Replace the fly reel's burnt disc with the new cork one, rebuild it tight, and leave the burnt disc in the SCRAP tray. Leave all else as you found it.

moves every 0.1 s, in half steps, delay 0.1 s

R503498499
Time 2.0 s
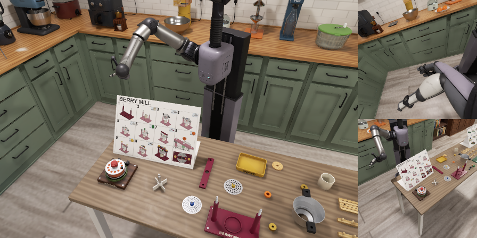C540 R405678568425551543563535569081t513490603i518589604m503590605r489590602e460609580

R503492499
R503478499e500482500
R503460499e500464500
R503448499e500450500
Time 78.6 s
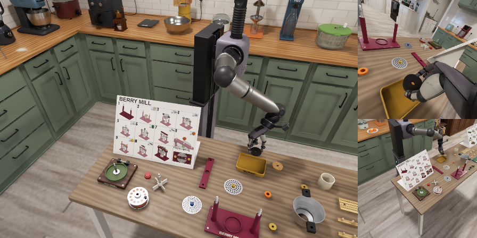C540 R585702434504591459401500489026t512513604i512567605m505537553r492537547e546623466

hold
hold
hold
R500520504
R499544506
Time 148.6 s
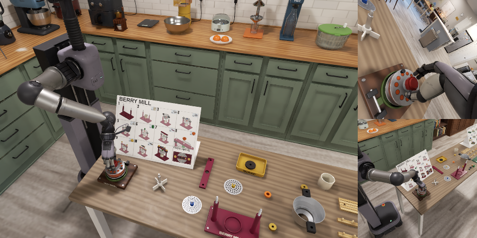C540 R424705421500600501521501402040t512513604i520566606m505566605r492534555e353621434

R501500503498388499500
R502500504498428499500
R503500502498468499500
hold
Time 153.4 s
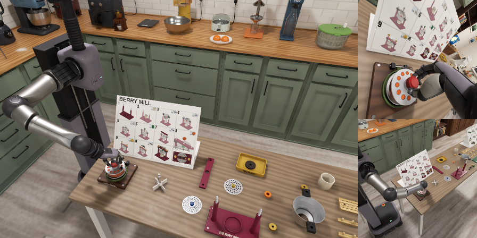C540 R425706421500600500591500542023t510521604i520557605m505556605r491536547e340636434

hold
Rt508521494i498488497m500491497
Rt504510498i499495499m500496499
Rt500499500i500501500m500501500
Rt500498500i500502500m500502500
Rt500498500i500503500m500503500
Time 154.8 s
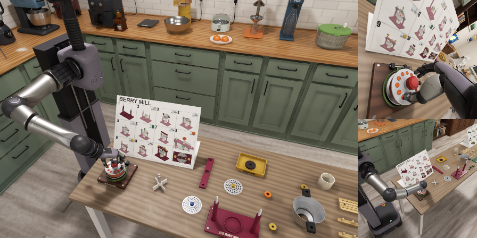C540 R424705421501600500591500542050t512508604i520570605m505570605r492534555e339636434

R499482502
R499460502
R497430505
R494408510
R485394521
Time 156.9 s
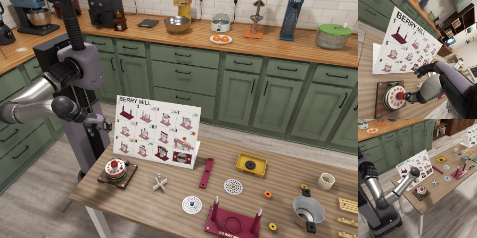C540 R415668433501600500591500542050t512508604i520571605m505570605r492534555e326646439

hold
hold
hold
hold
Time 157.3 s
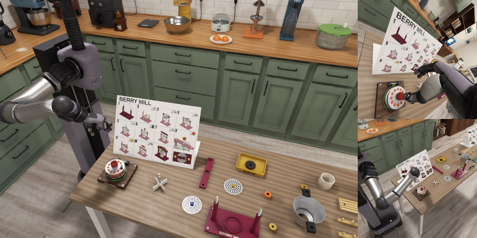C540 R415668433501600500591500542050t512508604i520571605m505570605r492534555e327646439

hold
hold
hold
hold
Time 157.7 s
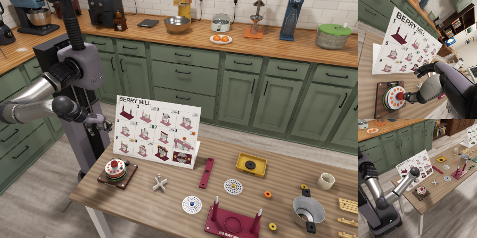C540 R415668433501600500591500542050t512508604i520571605m505570605r492534555e327646439

done
